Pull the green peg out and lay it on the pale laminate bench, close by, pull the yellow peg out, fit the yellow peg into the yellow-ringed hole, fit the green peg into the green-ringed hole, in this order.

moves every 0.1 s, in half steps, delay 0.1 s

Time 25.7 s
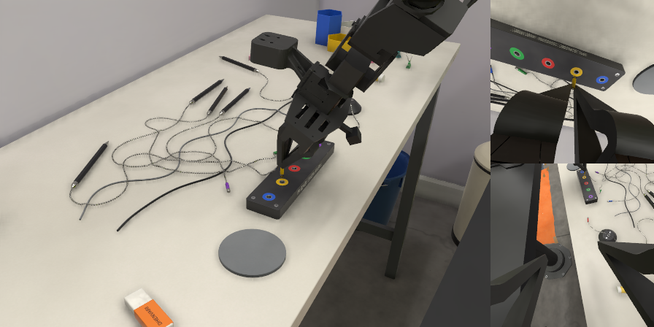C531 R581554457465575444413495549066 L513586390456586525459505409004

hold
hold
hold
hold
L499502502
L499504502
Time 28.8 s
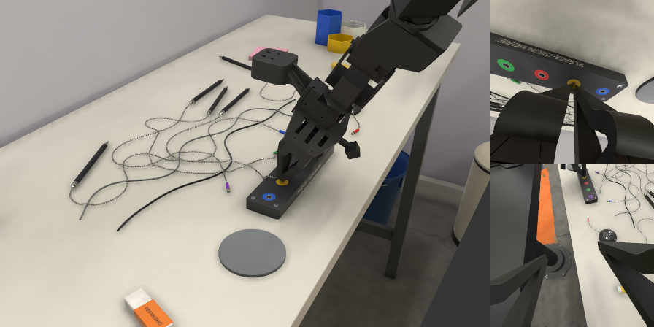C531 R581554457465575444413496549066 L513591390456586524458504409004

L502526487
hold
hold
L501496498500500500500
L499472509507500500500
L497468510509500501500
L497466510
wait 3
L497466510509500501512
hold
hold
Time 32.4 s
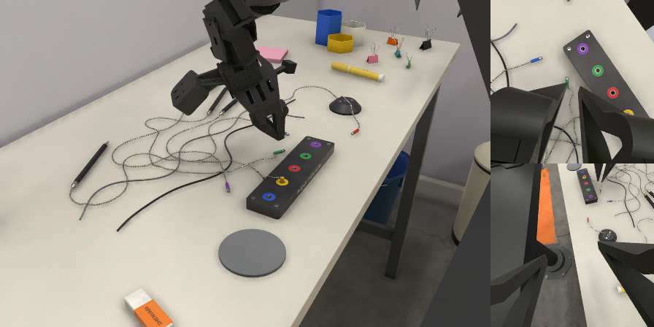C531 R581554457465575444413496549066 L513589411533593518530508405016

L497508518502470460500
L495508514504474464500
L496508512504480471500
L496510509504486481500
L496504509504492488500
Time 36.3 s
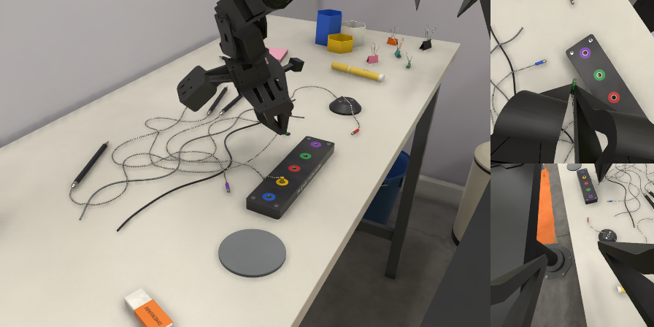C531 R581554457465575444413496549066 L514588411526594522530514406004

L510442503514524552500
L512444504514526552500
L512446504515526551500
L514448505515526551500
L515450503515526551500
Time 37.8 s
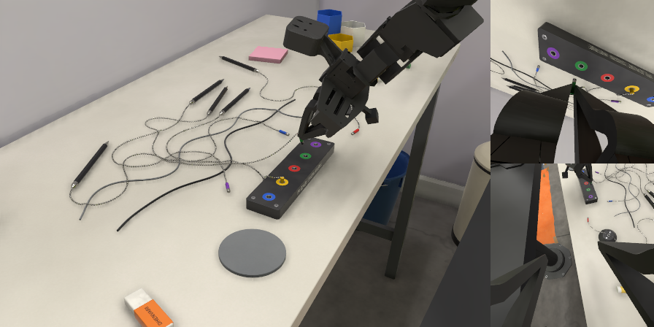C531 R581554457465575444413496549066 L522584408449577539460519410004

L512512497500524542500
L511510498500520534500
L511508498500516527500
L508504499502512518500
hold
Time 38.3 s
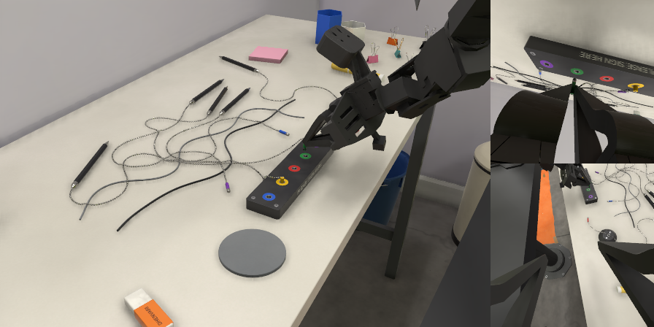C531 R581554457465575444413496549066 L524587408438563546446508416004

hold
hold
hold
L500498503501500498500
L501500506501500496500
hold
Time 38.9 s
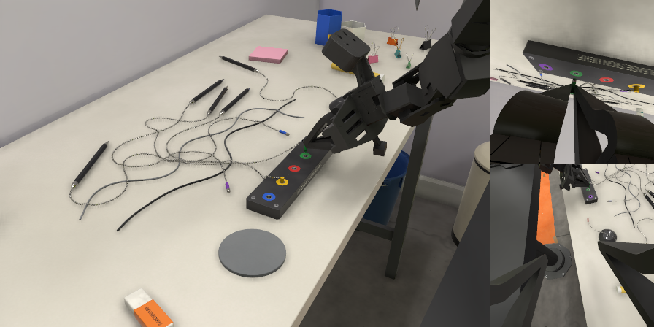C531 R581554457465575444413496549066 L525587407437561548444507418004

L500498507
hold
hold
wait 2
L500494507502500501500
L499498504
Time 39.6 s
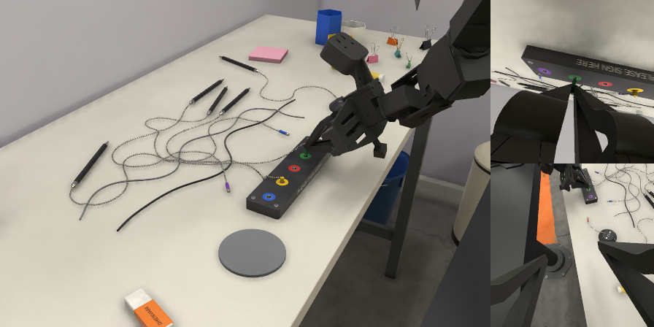C531 R581554457465575444413496549066 L525589407438563547444507418004

L499500502500500500500
L499502502500500500500
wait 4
L500506500
L500508497
hold
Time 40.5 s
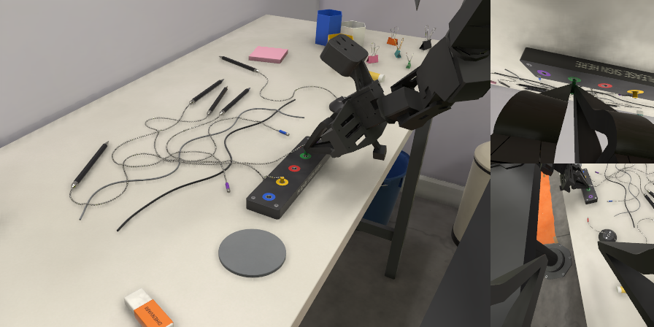C531 R581554457465575444413496549066 L525589407438563547443506418004

hold
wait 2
L502510497
L502514497
hold
L502510497498502499500
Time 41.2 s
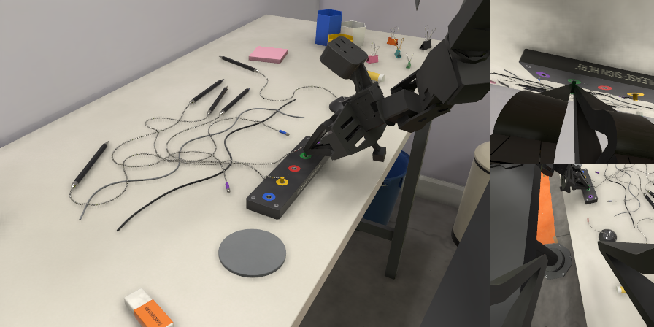C531 R581554457465575444413496549066 L525590407438563547444507418004

hold
hold
hold
L500492503503500500512
L500480507504500501500
L500476510
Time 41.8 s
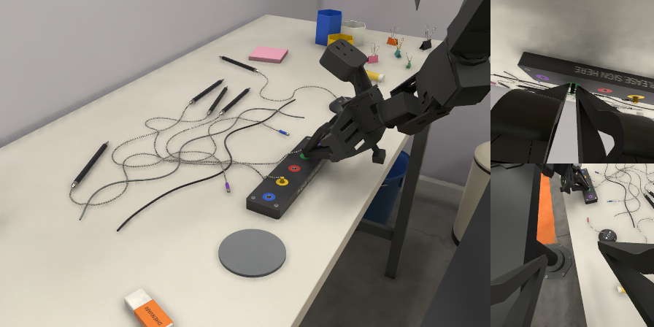C531 R581554457465575444413496549066 L525591407439563548443507418016

hold
hold
L497462515504496491500
L496448519501492481500
L493442520497488473500
L492440521497484470500
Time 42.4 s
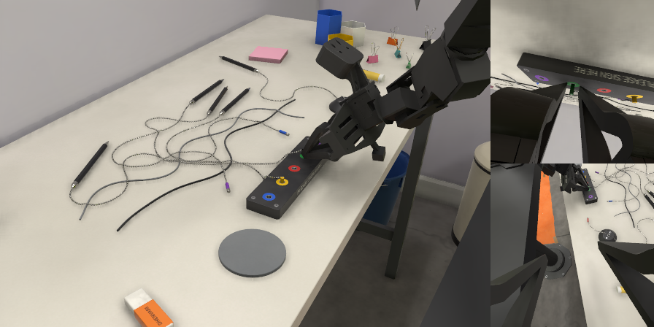C531 R581554457465575444413496549066 L525591407440566545444505417016

L492448519495482469500
L491460516493480468500
L490474510491482471500
L491486509492484477500
L494490508495488484500
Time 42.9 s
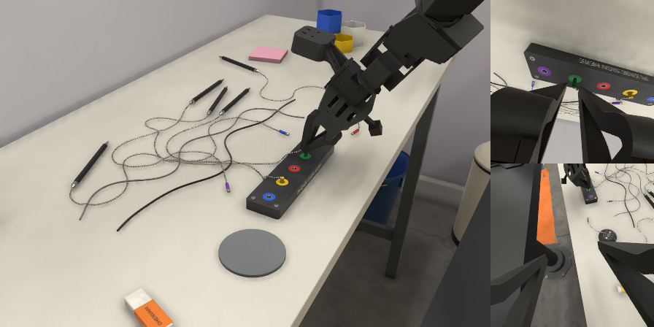C531 R581554457465575444413496549066 L523589407451582530455505411016

L497494508
hold
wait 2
L496488509504500501484
hold
hold
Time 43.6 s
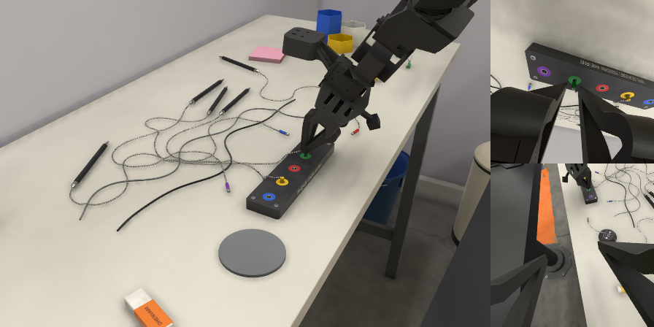C531 R581554457465575444413496549066 L523589407454585525459505409016

hold
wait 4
L498506499500500500500
L499522492496498499500
L500526490
hold
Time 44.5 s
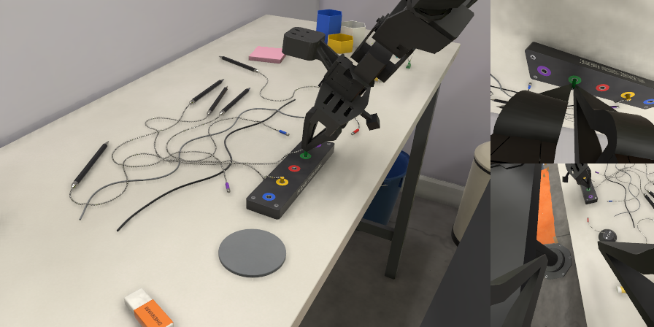C531 R581554457465575444413496549066 L523589407454585525459505409004

hold
hold
hold
L500486500503500500500
L499462509507500500500
L499456512510500500500
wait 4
L499456512510500500520
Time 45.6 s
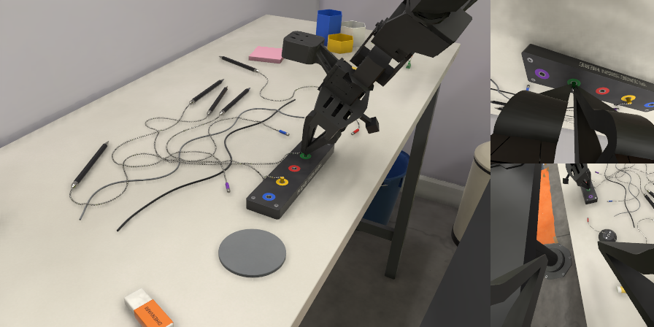C531 R581554457465575444413496549066 L523591407454585525459505409004

hold
hold
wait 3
L503426512512500501500
L510394510
L523358502
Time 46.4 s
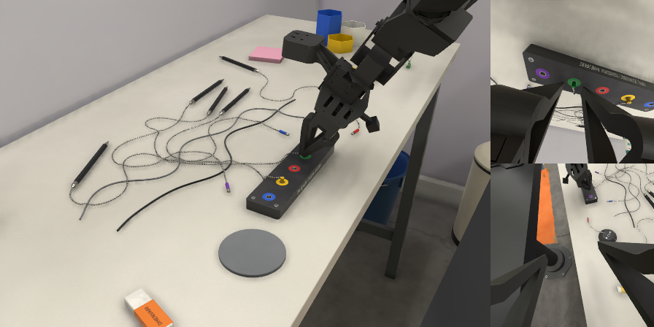C531 R581554457465575444413496549066 L523590407454585525459505409024

L535338496
L544340490
L544356487
L533388492
hold
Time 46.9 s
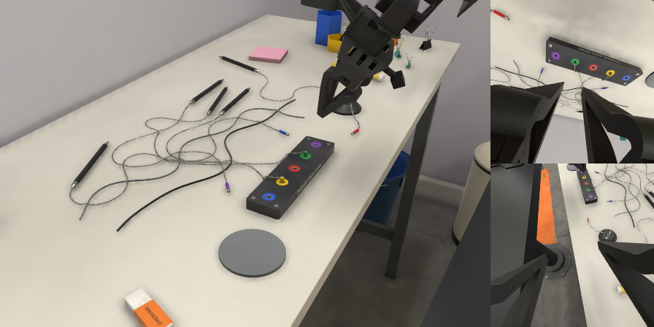C531 R581554457465575444413496549066 L528571404454585525459505409024

hold
hold
hold
hold
hold
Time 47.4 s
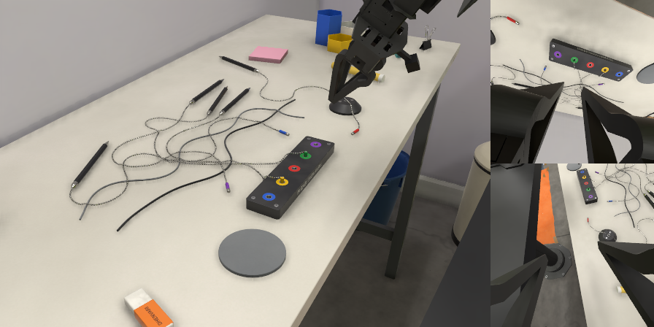C531 R581554457465575444413496549066 L531566403454585525460505409024

hold
hold
hold
hold
hold
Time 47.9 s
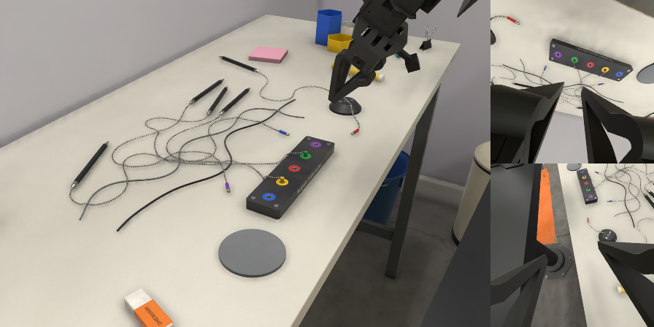C531 R581554457465575444413496549066 L531566403454585525460505409024

hold
hold
hold
hold
L503456510
done
